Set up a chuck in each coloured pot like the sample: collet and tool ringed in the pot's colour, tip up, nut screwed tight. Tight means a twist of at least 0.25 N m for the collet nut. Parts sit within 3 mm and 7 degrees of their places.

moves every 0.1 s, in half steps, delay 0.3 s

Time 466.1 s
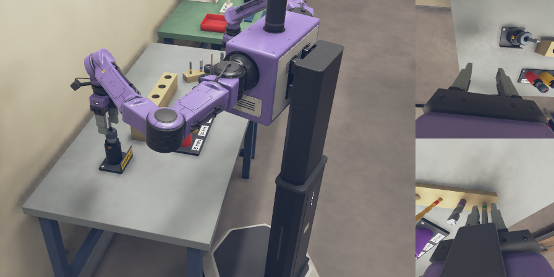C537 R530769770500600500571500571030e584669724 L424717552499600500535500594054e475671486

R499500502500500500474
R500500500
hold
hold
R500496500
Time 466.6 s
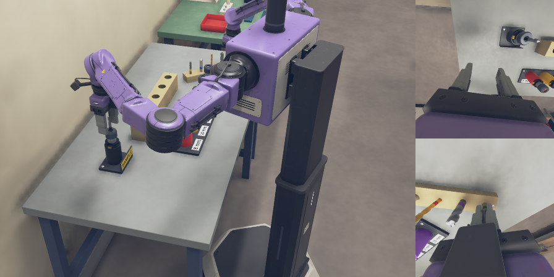C537 R530769770500600500571500571012e584669724 L424718552499600500535500594054e475671486

R500470500
R500436500
R500400500
R500382494
R490384465e554476489
R477396432
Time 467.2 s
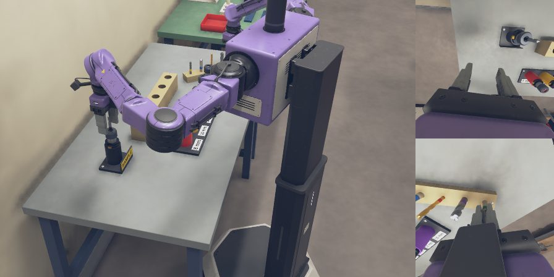C537 R530763770500600500571500571012e586667724 L424718552499600500535500594054e475671486

R464416405
R460430391
R458444385
R457452380
R456460378e496484499
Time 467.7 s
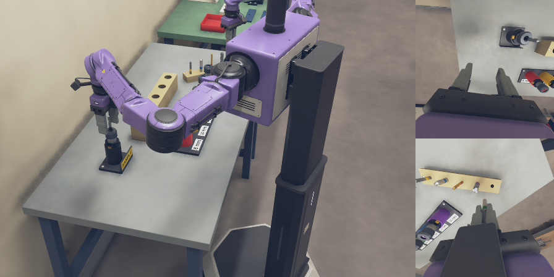C537 R526741759500600501571500571012e597662721 L424717552499600500535500594054e475672486

R457464376
R457470376
R455472375
R455476373
R455478373
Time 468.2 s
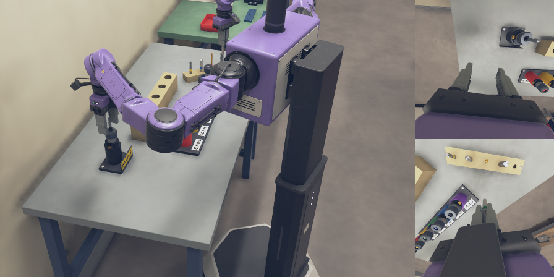C537 R517732734500600501571499571012e598659720 L424717552499600500535500594054e475671486

R456482371e437454493
R455486373e430456491
R454488371e421456486
R453490373e412454479
R454494371e408456474
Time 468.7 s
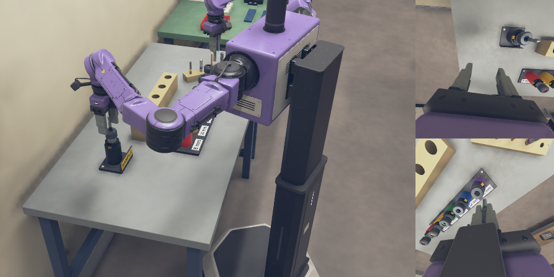C537 R507727707500600501571499571012e588649720 L424718552499600500535500594054e475671486

R456498371
R456504371
R458510378e400474457
R466518400
R475522425
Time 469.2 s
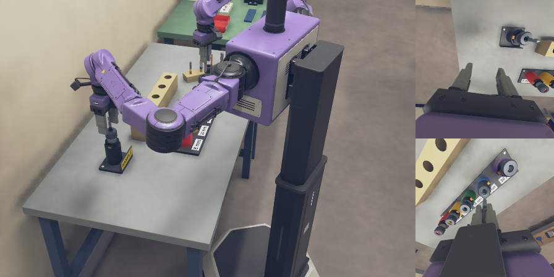C537 R497726681501600501571499571012e569639715 L424718552499600500535500594054e475671486

R486518458
R493510481
hold
R501500498
R501500498
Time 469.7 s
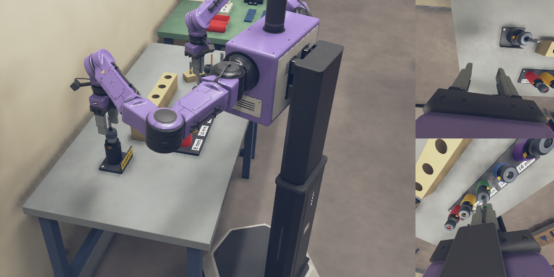C537 R491730663500600501571499571012e552636707 L424718552499600500535500594054e475671486

hold
hold
hold
hold
R499518502
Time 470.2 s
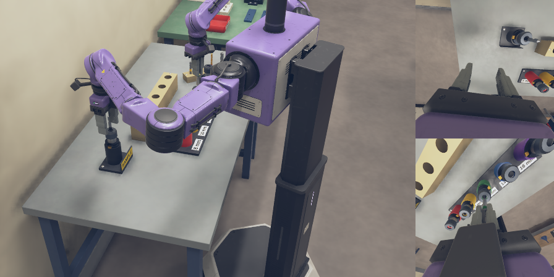C537 R491730663500600500571500571012e551636707 L424718552499600500535500594054e475671486

R497536501
R496552501e478526504
R498554499
R498552499
R500546500
R500532500
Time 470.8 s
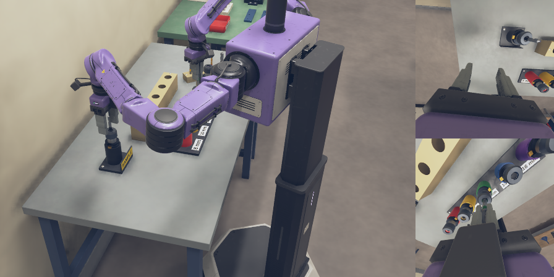C537 R491736663500600500571500571012e548638707 L424718552499600500535500594054e475671486

hold
hold
hold
hold
R499500502
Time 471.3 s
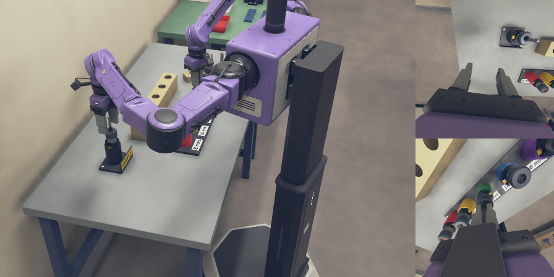C537 R491743663500600500571500571012e545641707 L424717552499600500535500594054e475671486

hold
hold
R500500500
hold
hold
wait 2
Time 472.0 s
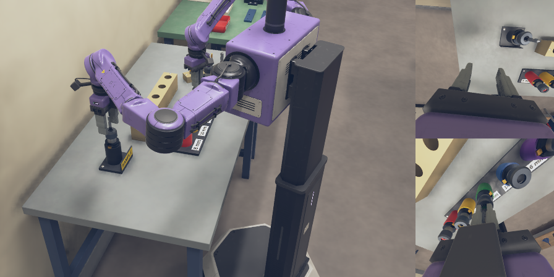C537 R490743663500600500571500571012e545642707 L424717552499600500535500594054e475672486

hold
R500500500500500500540
R500500500500500500540
R500500500500500500531
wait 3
R500502500495500496500
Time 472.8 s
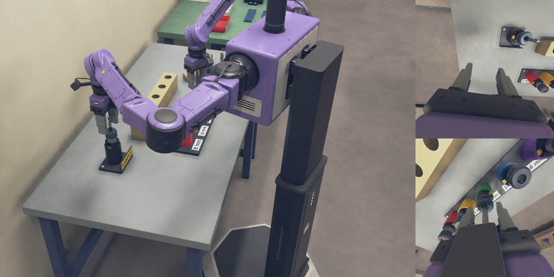C537 R490743663500600500571500571055e545641707 L424718552499600500535500594054e475671486

R500504500487500488500
R499508502477500478500
R499510504470500470500
R498516506466500469500
R497524503466500469500e483564514
R497532501474500475500
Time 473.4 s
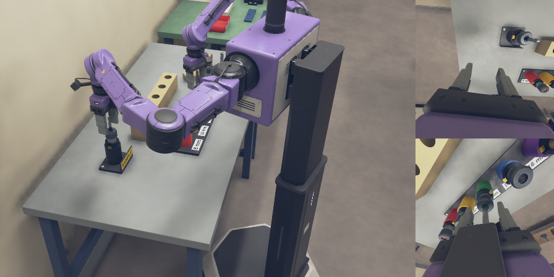C537 R490744663506600494571500571057e545644708 L424717552499600500535500594054e475671486

R500540500
R500534500
R502524501499500497500
R500510500500500500460
R500504500500500500460
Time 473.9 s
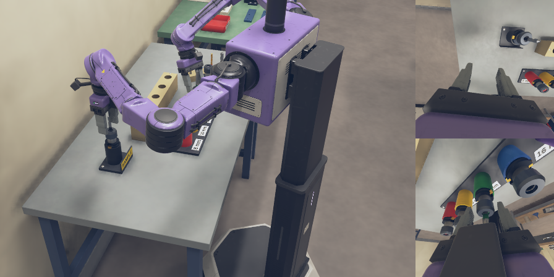C537 R490749664526593474571500571057e541656710 L424717552499600500535500594054e475671486

R500500500500500500460
hold
R500500500500514500500
R502502501500538500500e521496513
R502502501500562500500
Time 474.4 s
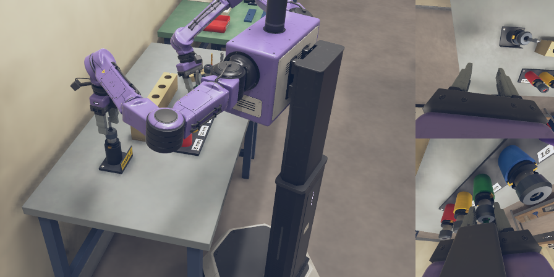C537 R490752664527593473571500571042e540657710 L424717552499600500535500594054e475671486

R502502501500574500500
R502502501500576500500e542482519
R502502501500578500500
R502500501500578500500e541478515
R502500501500578500500
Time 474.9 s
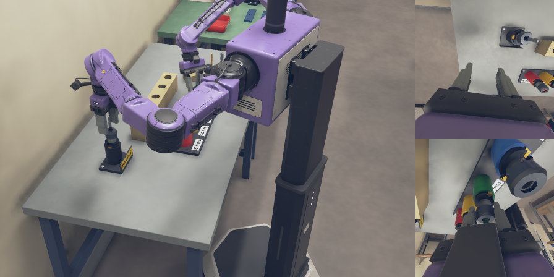C537 R490752664516593466590500543042e544656712 L424717552499600500535500594054e475672486

R503500499500578500500
R503500499499578497500e519458493
R502500501498564499500
R502500501500540500500
R501500503
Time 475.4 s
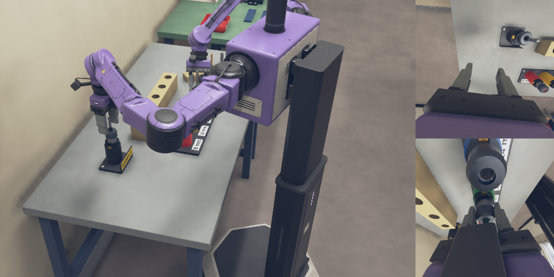C537 R491752664495593463599500487042e552650714 L424717552499600500535500594054e475671486

hold
hold
hold
R501500503500500500516
hold
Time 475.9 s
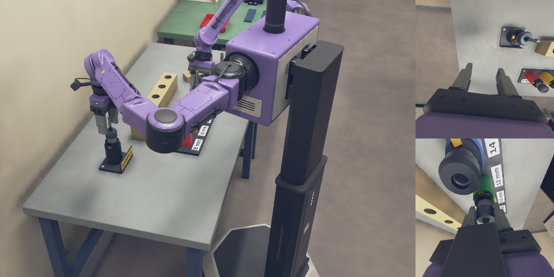C537 R491752664487593465594500465041e553645713 L424718552499600500535500594054e475672486

hold
hold
hold
hold
R498500499500472500500
R498500499500444500500
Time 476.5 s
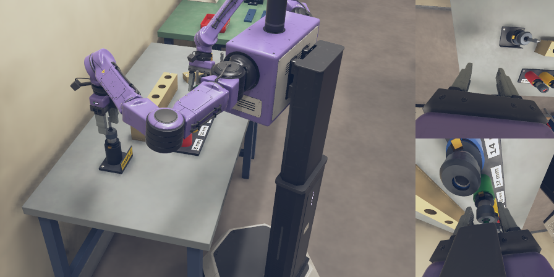C537 R491752664487593465594500465057e554645713 L424717552499600500535500594054e475672486

R496500499500424500500e486550512
R498500499500424500500
R498500499500446500500
R498500499500470500460
R500500500500488500460
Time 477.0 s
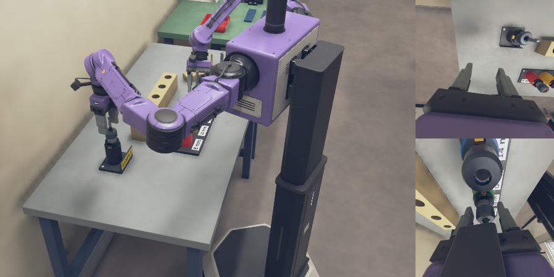C537 R491752664498593463600500495057e552649714 L424717552499600500535500594054e475672486

R500500500500496500460
hold
R500500500500506500500
R502500501500528500500
R502500501500550500500e522482505
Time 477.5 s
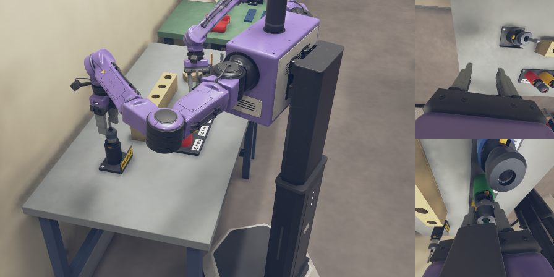C537 R491752664505593463599500515041e550653714 L424717552499600500535500594054e475672486

R502500501500548500500
hold
hold
hold
hold
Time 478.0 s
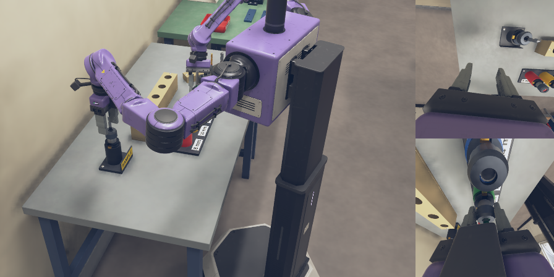C537 R491752664497593463600500492042e552651715 L424717552499600500535500594054e475672486

hold
hold
R499500502500502500514
hold
hold
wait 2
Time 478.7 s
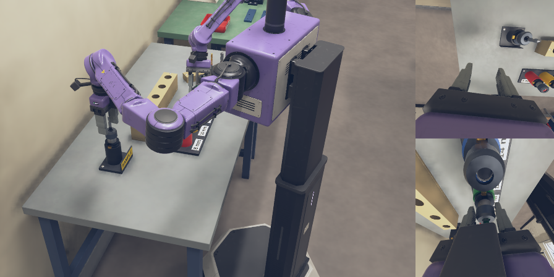C537 R491752664496593463600500490056e552650715 L424718552499600500535500594054e475672486

hold
R500466500
R502432501
R500390500e547450498
R503372499e555450498
R501378498
R503402509
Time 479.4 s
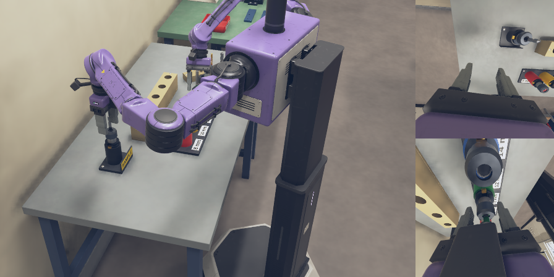C537 R491748664496593463599500490056e554648714 L424718552500600500535500594054e475672486

R509442553503496499500
R516476605507494498500e554508516
R522502645511492497500e554522521
R527518657516490496495e548528521
R529526657518488497500e539526516
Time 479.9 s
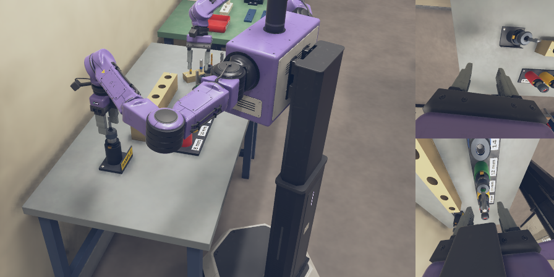C537 R491725666496593463599501490056e565639714 L424718552499600500535500594054e475672486

R528530655521486498490e529528515
R526534654521486498500
R526538654523486499491
R525542656523486501500
R526544654523486501500e509530511
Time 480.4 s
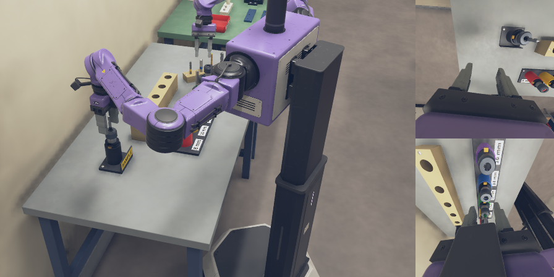C537 R496727697499596473600500497041e575644718 L424717552499600500535500594054e475672486

R526546654523486501500e505536512
R525550650521486500500
R524556646518488501500
R521560634518488501503
R518560606514492502500
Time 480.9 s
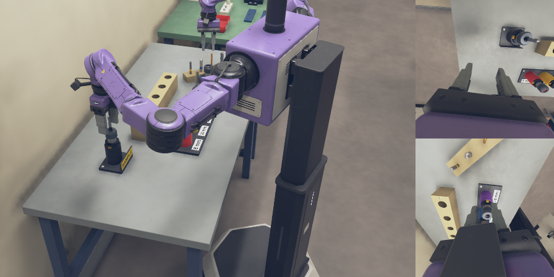C537 R502736730501599488600500508032e578650720 L424717552499600500535500594054e475671486

R511554572512494502500
R507538538506496502496
R503520518
R500506506502500501500
R499502502
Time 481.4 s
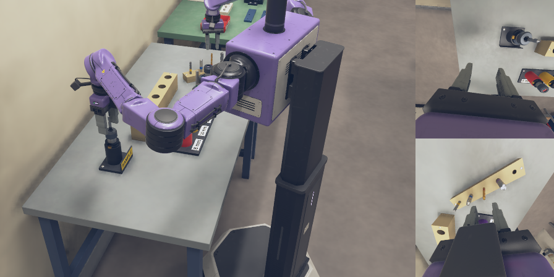C537 R506748755500600498599500515035e574657722 L424717552499600500535500594054e475672486

hold
hold
hold
R496524499500500500503e493516502
R494552498500500500494
